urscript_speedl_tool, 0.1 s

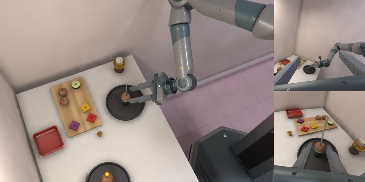R 55 1179 586, -80 60 6, 8 0 100, 48. L 422 760 133, -61 7 79, 72 -38 58, 128. Camera 1285, 6 89 46, 100 -6 0

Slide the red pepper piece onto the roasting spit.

speedl(in_tool([0.071, -0.124, 0.152, -0.25, -0.02, 0.21]), a=5) # right
rq_move(166) # right
speedl(in_tool([0.000, 0.001, -0.003, 0.00, 0.00, 0.00]), a=5) # left
rq_move(0) # left
